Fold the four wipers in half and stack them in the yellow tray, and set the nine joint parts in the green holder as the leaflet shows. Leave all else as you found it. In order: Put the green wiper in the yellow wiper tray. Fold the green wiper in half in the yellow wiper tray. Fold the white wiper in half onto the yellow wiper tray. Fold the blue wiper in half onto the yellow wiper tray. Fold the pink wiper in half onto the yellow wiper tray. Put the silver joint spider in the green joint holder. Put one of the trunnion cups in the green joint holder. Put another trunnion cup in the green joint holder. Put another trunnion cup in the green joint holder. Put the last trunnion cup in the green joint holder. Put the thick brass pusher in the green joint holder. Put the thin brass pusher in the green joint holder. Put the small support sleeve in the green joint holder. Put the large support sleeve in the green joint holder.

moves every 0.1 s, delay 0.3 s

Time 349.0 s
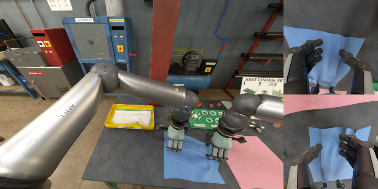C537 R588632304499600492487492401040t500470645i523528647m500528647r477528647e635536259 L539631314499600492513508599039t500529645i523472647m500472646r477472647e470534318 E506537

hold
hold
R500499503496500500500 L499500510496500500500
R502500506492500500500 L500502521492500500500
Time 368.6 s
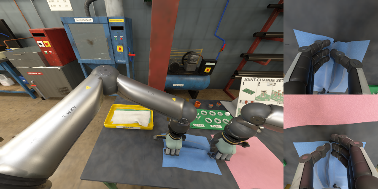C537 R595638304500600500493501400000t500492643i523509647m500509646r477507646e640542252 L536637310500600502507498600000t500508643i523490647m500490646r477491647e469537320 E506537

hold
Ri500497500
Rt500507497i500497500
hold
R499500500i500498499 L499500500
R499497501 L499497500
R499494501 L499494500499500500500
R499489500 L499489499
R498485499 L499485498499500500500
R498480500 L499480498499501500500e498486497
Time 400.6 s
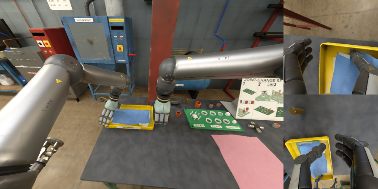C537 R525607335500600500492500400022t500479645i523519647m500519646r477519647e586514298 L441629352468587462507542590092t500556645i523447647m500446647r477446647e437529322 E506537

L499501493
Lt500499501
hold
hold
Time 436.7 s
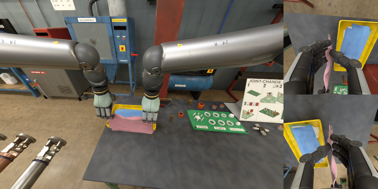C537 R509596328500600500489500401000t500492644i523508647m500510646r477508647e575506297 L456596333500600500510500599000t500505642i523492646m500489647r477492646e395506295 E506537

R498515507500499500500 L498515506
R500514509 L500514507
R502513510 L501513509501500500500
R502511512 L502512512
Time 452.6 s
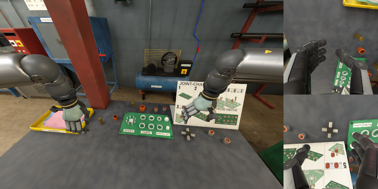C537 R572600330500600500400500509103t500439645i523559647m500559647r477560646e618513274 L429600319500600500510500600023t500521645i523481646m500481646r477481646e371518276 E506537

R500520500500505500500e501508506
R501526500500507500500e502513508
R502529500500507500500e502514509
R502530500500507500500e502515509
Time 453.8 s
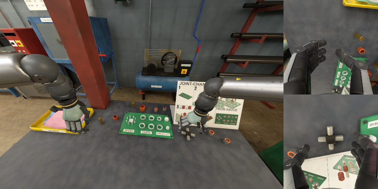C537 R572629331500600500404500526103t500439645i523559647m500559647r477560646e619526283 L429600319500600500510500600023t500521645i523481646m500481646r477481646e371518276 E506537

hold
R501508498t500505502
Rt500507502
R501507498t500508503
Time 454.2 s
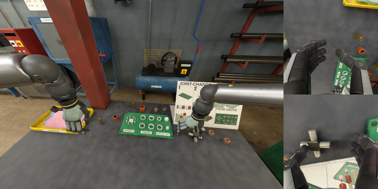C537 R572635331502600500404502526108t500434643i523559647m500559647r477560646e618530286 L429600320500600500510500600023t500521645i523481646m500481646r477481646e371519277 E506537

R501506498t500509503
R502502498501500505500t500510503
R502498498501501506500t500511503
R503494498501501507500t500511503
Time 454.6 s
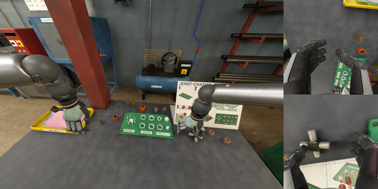C537 R573635331503600500404503526109t500433643i523559647m500559647r477560646e618530286 L429600320500600500510500600023t500521645i523481646m500481646r477481646e371518276 E506537

R504491497501502506500
R507491497500503504500t500509502
R511493496500504502500t500505501
R515495496500503501500t500497499
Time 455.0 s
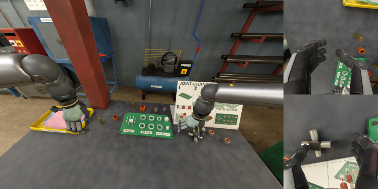C537 R573633331499600500404499527103t500439645i523559647m500559647r477560646e621530282 L429600319500600500510500600023t500521645i523481646m500481646r477481646e371518276 E506537

R517496496500503501500t500494498
R515498496
R511499496500502500500t500496499
R506499498
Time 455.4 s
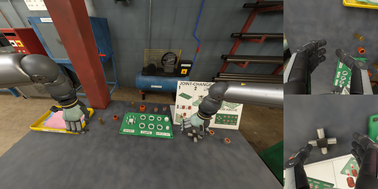C537 R578631329497600500405497532098t500444646i523559647m500559647r477560646e625530276 L429600319500600500510500600023t500521645i523481646m500481646r477481646e371518276 E506537

hold
hold
hold
R498503498501497499500t500504500i500497500m500498500r500496501e495498505
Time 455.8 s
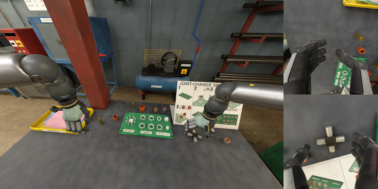C537 R582631329496600500406497534103t500439645i523559647m500559647r477560646e627531274 L429600319500600500510500600023t500521645i523481646m500481646r477481646e371518276 E506537

R497507497501495497500t500506500i500496500m500497500r500494501e494497507
R497509497500495497500t500505500i500496500
R497509498500496498500i500497500m500496500r500497500
R499509499t500499500i500499500m500500499r500501500
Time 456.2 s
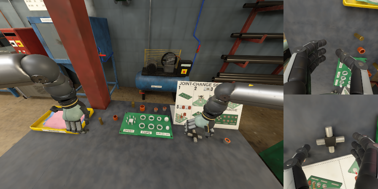C537 R582632328498600500405498532101t500440645i523558647m500559647r477558647e626530275 L429600319500600500510500600023t500521645i523481646m500481646r477481646e371518276 E506537

R500509499t500504501i500497500m500498500r500498500e500509504
Rt500500499i500499500r500500499e501508502
R500501499t500502500i500499500m500498500r500499500
Rt500507500i500496500m500495500r500497500
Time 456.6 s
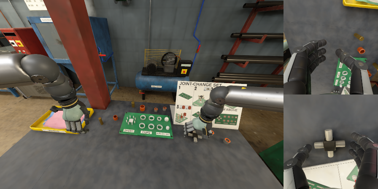C537 R581636328500600500404500527095t500443645i523555647m500556647r477555647e625531278 L429600319500600500510500600023t500521645i523481646m500481646r477481646e371518276 E506537

Rt500501500i500499500m500500499r500499500
Rm500499500
Rt500501500i500497500m500497500r500497500
Rt500505500i500496500m500494500r500493500
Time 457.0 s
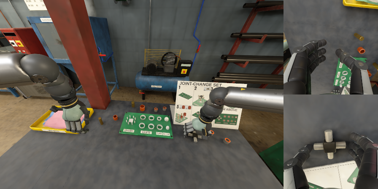C537 R581637328500600500404500527088t500447645i523552647m500553647r477553647e625533278 L429600319500600500510500600023t500521645i523481646m500481646r477481646e371518276 E506537

Rt500509500i500496500r500495500
Rt500503500i500495500m500495500r500495500
Rt500497500i500495500m500495500r500495500
Ri500495500
Rt500501500i500499500m500498500r500499500
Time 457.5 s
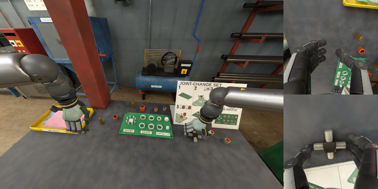C537 R581637328500600500404500527080t500451645i523549647m500548646r477547647e625533278 L429600319500600500510500600023t500521645i523481646m500481646r477481646e371518276 E506537

Rt500511500i500496500m500495500r500496500
Rt500520499i500492500m500491500r500492500
Rt500524497i500488499m500487499r500488499
Rt500516498i500493499m500488499r500493499
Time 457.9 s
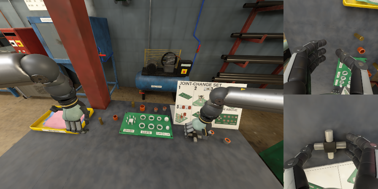C537 R581637328500600500404500527078t500449645i523545647m500545646r477544647e625533278 L429600319500600500510500600023t500521645i523481646m500481646r477481646e371518276 E506537

Rt500512498i500495499r500496499
Rt500506499i500501500m500487499r500501500
Rt500503500i500503501m500488500r500503501
Rt500502500i500504501m500489500r500504501
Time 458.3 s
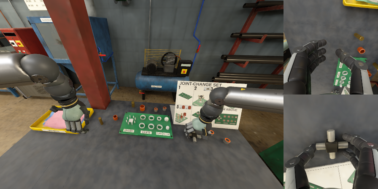C537 R581637328500600500404500527073t500457645i523535646m500548646r477534646e625533278 L429600319500600500510500600023t500521645i523481646m500481646r477481646e371518276 E506537

Rt500501500i500504500m500490500
Rt500501500i500503500m500491500r500503500
R501495499t500501500m500492500
R501490499t500501500i500502500r500502500
R499484499
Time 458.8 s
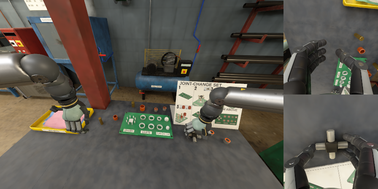C537 R581637328500600500404500527074t500455645i523538646m500547647r477537647e625533278 L429600319500600500510500600023t500521645i523481646m500481646r477481646e371518276 E506537

R498480499t500502500m500494500
R497480500t500502500r500501500
R497482501
R497486501t500503500
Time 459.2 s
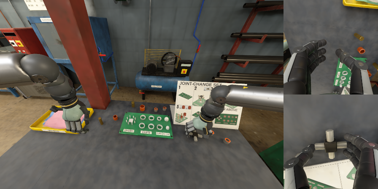C537 R581632328500600500404500527075t500453645i523540646m500545647r477539647e625530276 L429600319500600500510500600023t500521645i523481646m500481646r477481646e371518276 E506537

R497490501t500504500m500493500
R498494500i500499500r500499500
hold
hold
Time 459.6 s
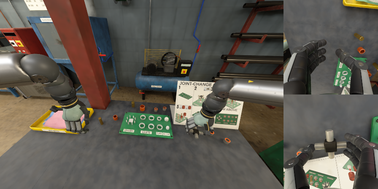C537 R580626329500600500404500527075t500453645i523540646m500545647r477539647e625528276 L429600319500600500510500600023t500521645i523481646m500481646r477481646e371518276 E506537

hold
R493494501500499500500
R485489503m500494499
R476484505500498500500e483487514
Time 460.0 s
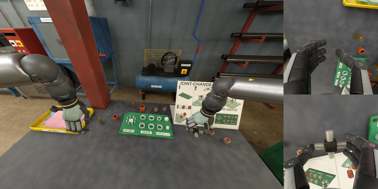C537 R579625329500600500404500527074t500453645i523540646m500545647r477539647e624528276 L429600319500600500510500600023t500521645i523481646m500481646r477481646e371518276 E506537

R469482507500498500500r500501500
R465485509500498500500t500503500i500501500
R466492508500498500500
R465496509
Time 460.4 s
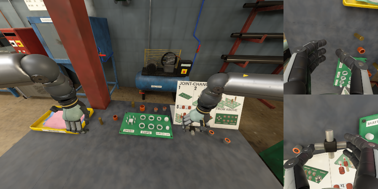C537 R570619331500600500403500525074t500453645i523540646m500545647r477539647e618523281 L429600319500600500510500600023t500521645i523481646m500481646r477481646e371518276 E506537

R465499508500498500500
R464499508e471497520
R463499509500498501500t500504500m500494500e469497519
R463499510501498501500e468499519
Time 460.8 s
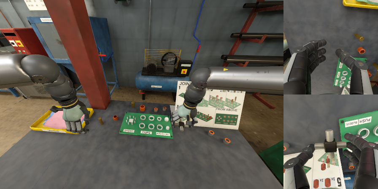C537 R555618336501600500403501522074t500453645i523540646m500545646r477539647e608522290 L429600319500600500510500600023t500521645i523481646m500481646r477481646e371518276 E506537

R463499509501498501500e468500518
R463499509500498500500i500499500
R462499509500498500500
R463499509501498500500
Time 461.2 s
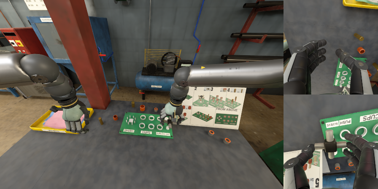C537 R538618340500600500402500520075t500453645i523540646m500545647r477539647e595521298 L429600319500600500510500600023t500521645i523481646m500481646r477481646e371518276 E506537

R464498509501498501500
R463499509500498501500
R464500509500498500500
R463499509500498500500e460502507
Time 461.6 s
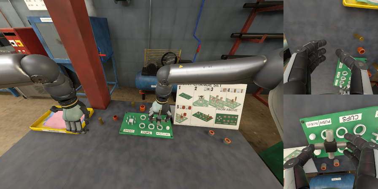C537 R522618345500600500401500517075t500453645i523540646m500545647r477539647e580522304 L429600319500600500510500600023t500521645i523481646m500481646r477481646e371518276 E506537

R463499508501498501500e461502505
R464499508501498501500
R466500508500498500500
R467502508500498500500
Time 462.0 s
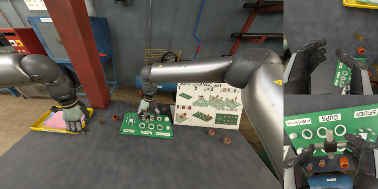C537 R507618349501600500401501514075t500453645i523540646m500545647r477539647e567523307 L429600319500600500510500600023t500521645i523481646m500481646r477481646e371518276 E506537

R467504508
R471508507
R474512506501499501500
R480511504
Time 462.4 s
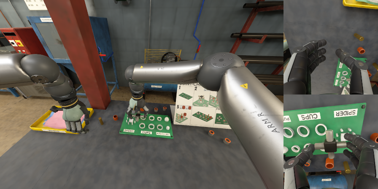C537 R490620354501600500401501511075t500453645i523540646m500545647r477539647e546527308 L429600319500600500510500600023t500521645i523481646m500481646r477481646e371518276 E506537

R486508503
R494503501
R499500499
hold
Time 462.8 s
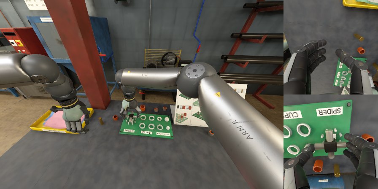C537 R481625356500600500401500510075t500453645i523540646m500545647r477539647e536532308 L429600319500600500510500600023t500521645i523481646m500481646r477481646e372518276 E506537

hold
hold
hold
R502501499
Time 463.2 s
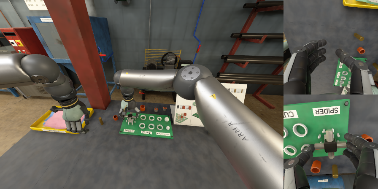C537 R480625356500600500401500510075t500453645i523540646m500545647r477539647e535533308 L429600319500600500510500600023t500521645i523481646m500481646r477481646e372518276 E506537

R503504500
R503506499
R502506499
R502506499
R501505499
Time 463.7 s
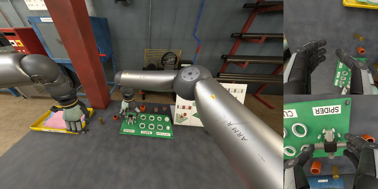C537 R481627357500600500401500510075t500453645i523540646m500545647r477539647e535534308 L429600319500600500510500600023t500521645i523481646m500481646r477481646e372518276 E506537

R501503499
hold
hold
R501498498
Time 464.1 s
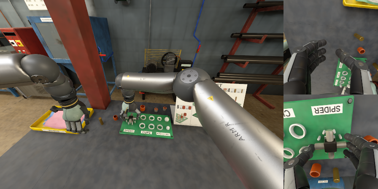C537 R481630357500600500401500510075t500453645i523540646m500545647r477539647e535535308 L429600319500600500510500600023t500521645i523481646m500481646r477481646e372518276 E506537

hold
R501500498
R502501498
R502502499
R502503499
R501504498
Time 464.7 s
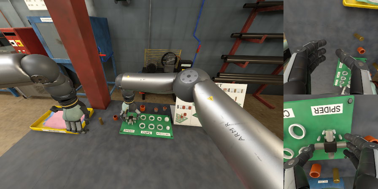C537 R481630357500600500401500510075t500453645i523540646m500545647r477539647e536536309 L429600319500600500510500600023t500521645i523481646m500481646r477481646e372518276 E506537

R501503498
R501502498
hold
hold
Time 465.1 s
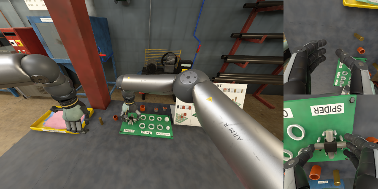C537 R481632357500600500401500510074t500453645i523540646m500545647r477539647e536537309 L429600319500600500510500600023t500521645i523481646m500481646r477481646e372518276 E506537

R501501499
hold
hold
Rt500503500m500496500
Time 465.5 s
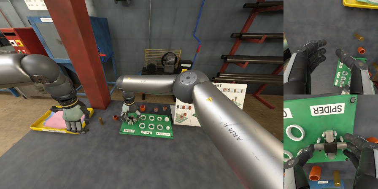C537 R481633357500600501401500510074t500453645i523540646m500545647r477539647e536537309 L429600319500600500510500600023t500521645i523481646m500481646r477481646e372518276 E506537

Rt500501500m500499500
Rt500499500m500501500
Ri500501500r500501500
Rt500499500i500502500m500501500r500502500
Rt500498500m500501500
Rt500496500i500504500m500503500r500504500
Rt500493500i500509500m500506500r500509500
Rt500492500i500512500m500508500r500513500
Rt500495500i500510500m500506500
Rt500498500m500503500
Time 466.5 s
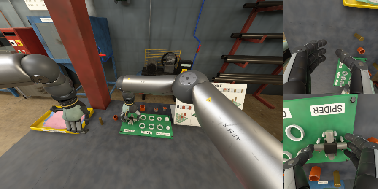C537 R481633357500600500401500510080t500449645i523542646m500547647r477542647e536538309 L429600319500600500510500600023t500521645i523481646m500481646r477481646e372518276 E506537

hold
hold
hold
hold
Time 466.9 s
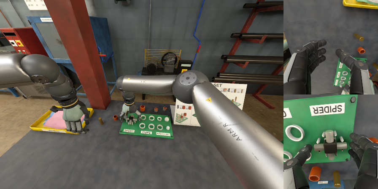C537 R481633357500600500401500510092t500445645i523553647m500554647r477554647e536538309 L429600319500600500510500600023t500521645i523481646m500481646r477481646e372518276 E506537

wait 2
R501498498
R501496498
R501492499
R501487499
R502480498e497486496
R503477496
R503484496
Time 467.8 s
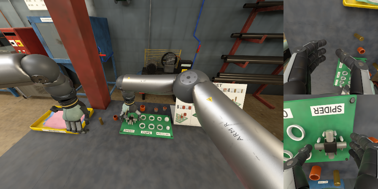C537 R481631357500600500401500510092t500444645i523553647m500554647r477554647e536536309 L429600319500600500510500600023t500521645i523481646m500481646r477481646e372518276 E506537

R502494498
hold
hold
hold
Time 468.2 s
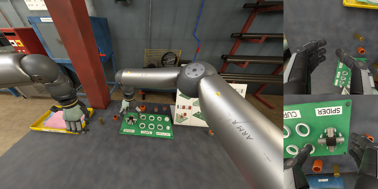C537 R482624356500600501401500510092t500444645i523553647m500554647r477554647e537531308 L429600319500600500510500600023t500521645i523481646m500481646r477481646e372518276 E506537

hold
R502499498
hold
hold
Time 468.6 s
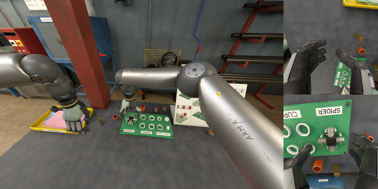C537 R482624356500600500401500510092t500444645i523553647m500554647r477554647e537531308 L429600319500600500510500600023t500521645i523481646m500481646r477481646e372518276 E506537

hold
R508495495500497499500t500505500i500496500m500497500r500497500
R517490490500493499500t500508500i500493500m500493500r500493500
R526484485500489500500t500511500i500490500m500490500r500490500
R533481482500487501500t500510500i500489500m500489500r500489500
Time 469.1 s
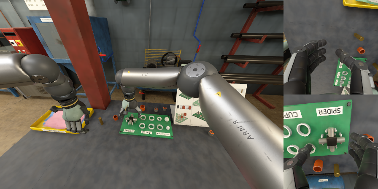C537 R482624356500600500401500510092t500444645i523553647m500554647r477554647e537531308 L429600319500600500510500600023t500521645i523481646m500481646r477481646e372518276 E506537

R537484483500486500500i500488500m500488500r500489500
R537489485500485500500t500505500i500488500m500488500r500488500
R537494487499485500500t500505500i500488500m500488500r500488500
R540498488499485500500t500506500i500495500m500495500r500495500e534489493
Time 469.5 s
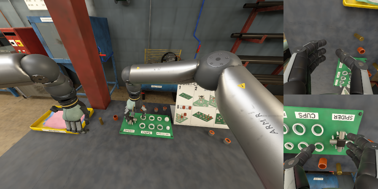C537 R492618350500600501400500496074t500453645i523544647m500545647r477545647e551523308 L429600319500600500510500600023t500521645i523481646m500481646r477481646e372518276 E506537

R541499489500484500500t500509500i500495500m500495500r500495500
R541499489500484500500t500510500m500497500r500496500
R542499490500485500500t500505499i500496499m500496499r500496499
R543500490500485499500t500501500i500499500m500499500r500499500
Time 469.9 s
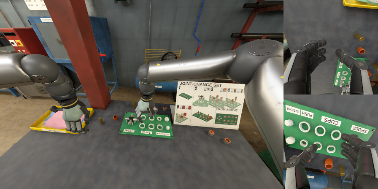C537 R510615344500600500405500470055t500460645i523532647m500532647r477533647e571516304 L429600319501600500510500600023t500521645i523481646m500481646r477481646e371518276 E506537

R543500491500484499500t500502500m500499500r500499500
R543499491500484500500t500505499i500499500m500498500r500498500e530493484
R543499491500485500500t500512498i500495499m500494499r500494499
R543500491500485500500t500502500i500500501m500500501r500501500
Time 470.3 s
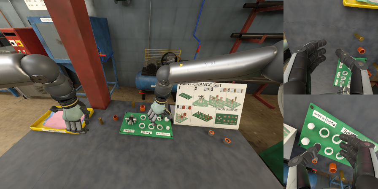C537 R526615341500600501413500451045t500466645i523529646m500529646r477529646e583514300 L429600319500600500510500600023t500521645i523481646m500481646r477481646e371518276 E506537

R545500491500485499500i500501500m500501500r500502500
R544500491500485499500e532507483
R543500492500484500500i500501500
R543500492499484500500m500501500e530511482
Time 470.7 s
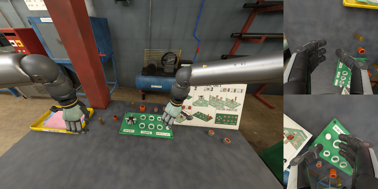C537 R547616337500600501429501430037t500472644i523527647m500527647r477527646e601512290 L429600319501600500510500600023t500521645i523481646m500481646r477481646e371518276 E506537

R543500493500484500500e529513481
R542500493500485499500e525510481
R542500493500485499500e521505480
R540500494500485500500
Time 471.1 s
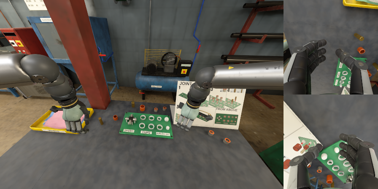C537 R566616333500600500448500415041t500470645i523529647m500528646r477529646e615517281 L429600319500600500510500600023t500521645i523481646m500481646r477481646e371518276 E506537

R539500495500484500500
R539501495500485499500
R538506497500488499500
R537511499500492500500e514516490
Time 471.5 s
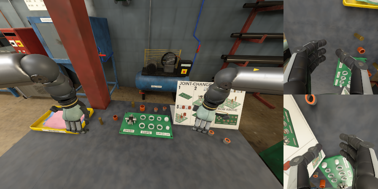C537 R584616331500600500468500405041t500470645i523529647m500529646r477529646e624519272 L429600319500600500510500600023t500521645i523481646m500481646r477481646e371518276 E506537

R534516501500494500500e512518494
R530519503501495499500
R523516503501496499500e505514500
R515511501e505515500
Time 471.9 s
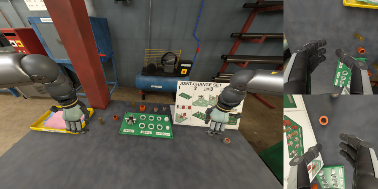C537 R600620330500600500484500401041t500470645i523529647m500529646r477529646e630525266 L429600319500600500510500600023t500521645i523481646m500481646r477481646e371518276 E506537

R507505500500499500500e503509501
R502501500
hold
hold
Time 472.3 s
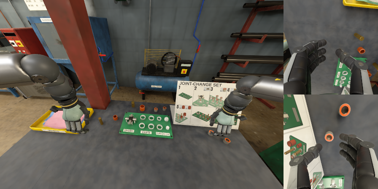C537 R608626331500600500489500401041t500470645i523529647m500529646r477529646e632530265 L429600319500600500510500600023t500521645i523481646m500481646r477481646e371518276 E506537

hold
hold
R499499499
hold
hold
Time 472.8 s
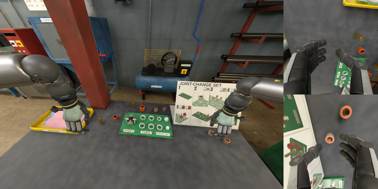C537 R609627332500600500490500401041t500470645i523529647m500529646r477529646e632531266 L429600319500600500510500600023t500521645i523481646m500481646r477481646e371518276 E506537

R499499499
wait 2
R500503500
R501507501
R501511501
R501514501
R501515500
